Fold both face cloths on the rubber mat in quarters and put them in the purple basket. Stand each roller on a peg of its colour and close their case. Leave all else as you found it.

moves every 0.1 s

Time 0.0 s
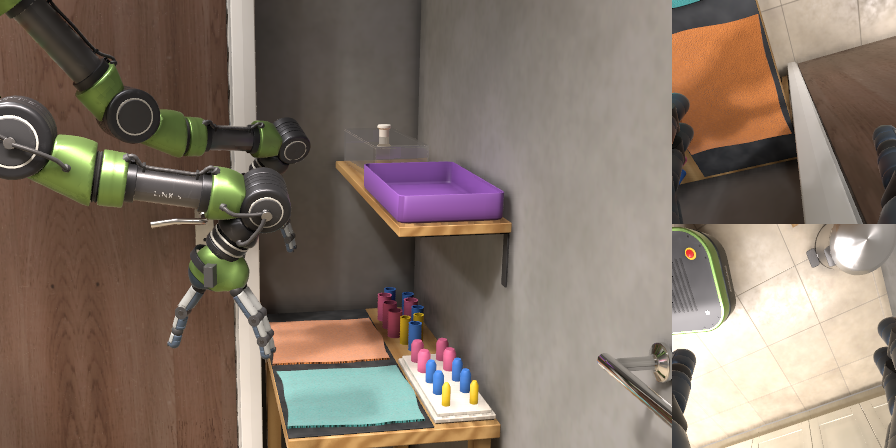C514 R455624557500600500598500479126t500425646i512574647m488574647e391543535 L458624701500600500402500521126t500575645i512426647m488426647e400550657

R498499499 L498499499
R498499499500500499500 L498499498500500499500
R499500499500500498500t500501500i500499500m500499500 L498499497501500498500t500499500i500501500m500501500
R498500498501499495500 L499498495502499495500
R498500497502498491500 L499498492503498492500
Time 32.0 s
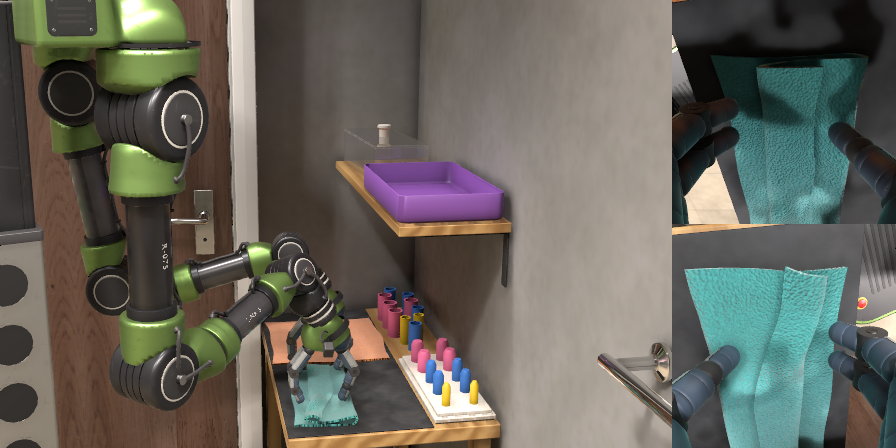C514 R493674622491600498402491484066t500458646i512541647m488541647e431632550 L491674658491600498599509495066t500542645i512459646m488459647e392632651

R503499502 L503499498499500507500
R502499501
hold
R499499500500500500500
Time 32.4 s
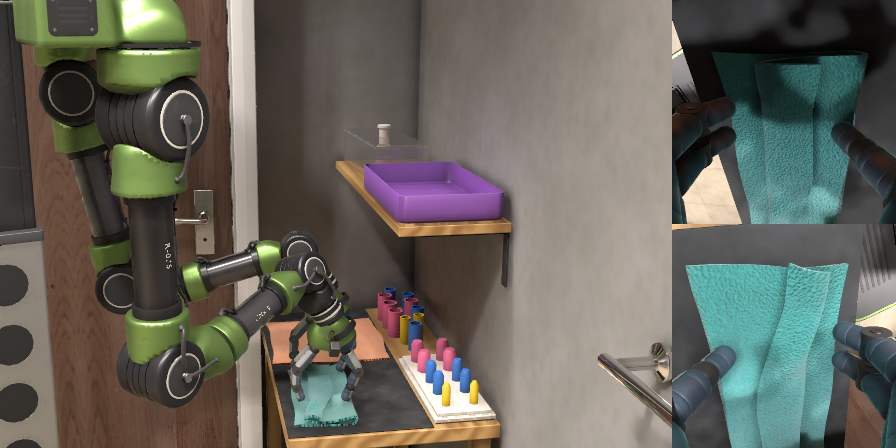C514 R493674622486599498402486484069t500456646i512543647m488543647e433633552 L491674658486599498599514495069t500544645i512458646m488458647e396631652

hold
L499499500
hold
R499500500 L499500500500501500500
R498501499 L498502499
R497503499 L498504499500502500500
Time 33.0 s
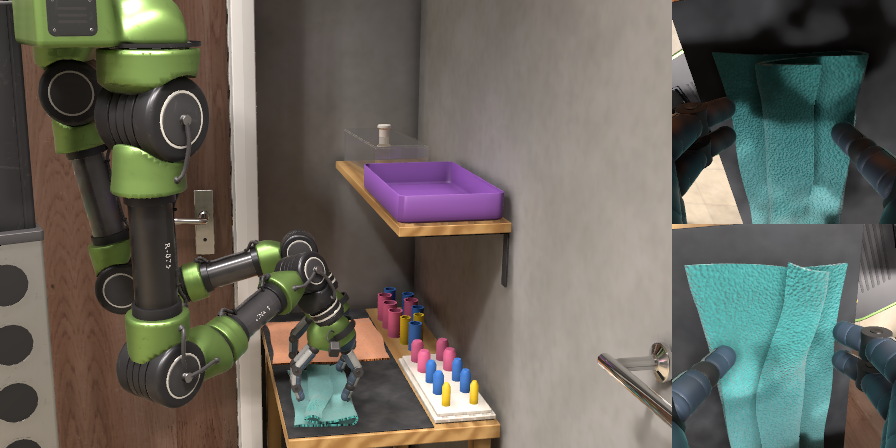C514 R493675622486599498402486484069t500456646i512543647m488543647e433633552 L491674658486599498599514494069t500544645i512458646m488458647e396631652

R495505499 L496506499500502500500
R493505499 L495506499500503500500
R492505498 L493505499
R491504498 L491503498499502499500
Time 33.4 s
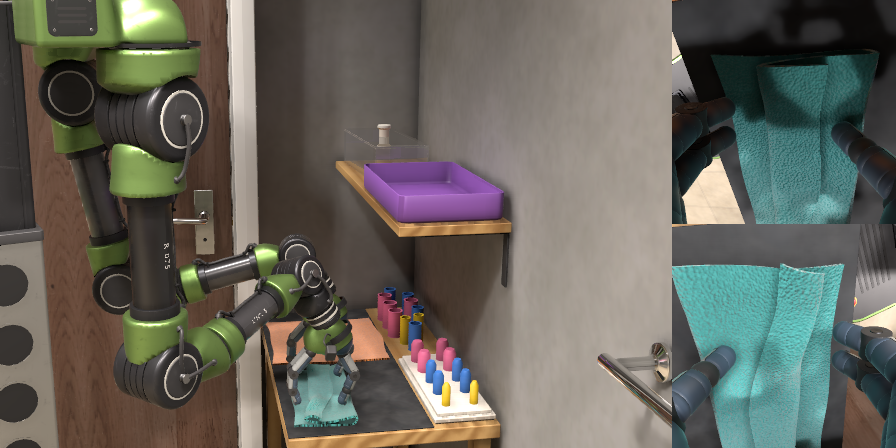C514 R491676622486599498402486484069t500456646i512543647m488543647e432632551 L490677657486599498599514491069t500544645i512458646m488458647e395631652

R490503498 L490501498499502499500
R489501498 L489500498
R489500498 L489500498
R489500498 L489500498
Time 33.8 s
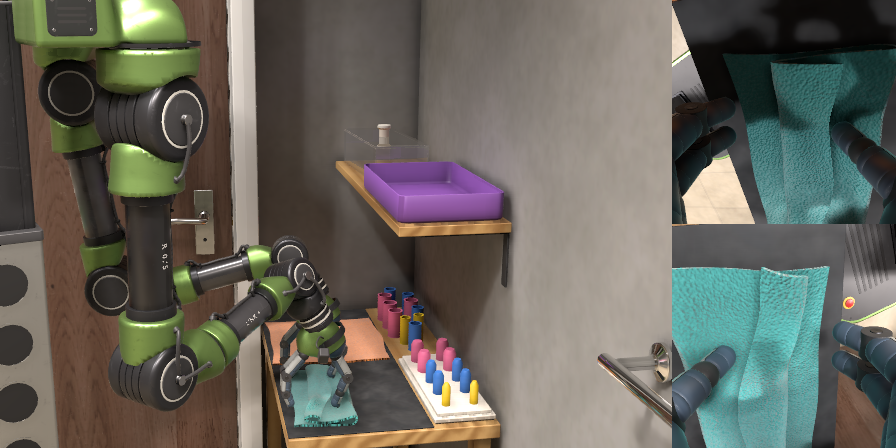C514 R488677621487599498402486484069t500456646i512543647m488543647e430632549 L486677657487599497599513490069t500544645i512458646m488458647e391632651

R489500498 L489500498
R489500498 L489500498
R489500498 L488500498
R489500498 L489499498
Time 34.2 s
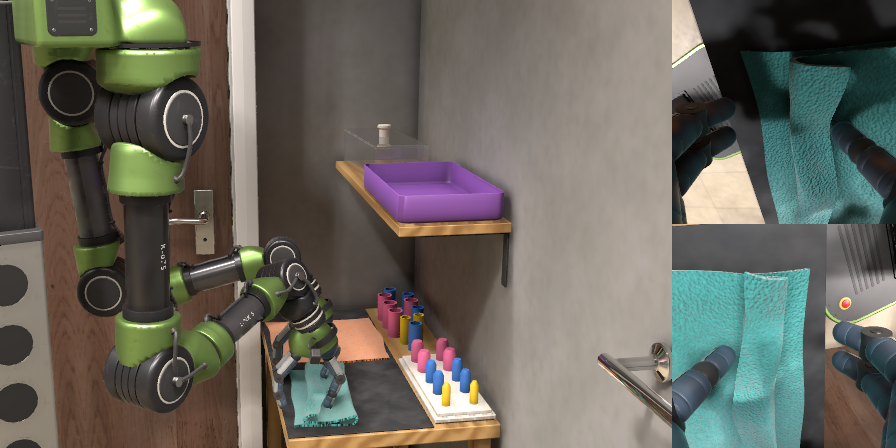C514 R485677621487599498402486484069t500456646i512543647m488543647e429632547 L483677656487599497599513490069t500544645i512458646m488458647e388632651

R489500498 L489499498
R489500497 L489499498
R489499498 L489500498
R489499498 L489500499
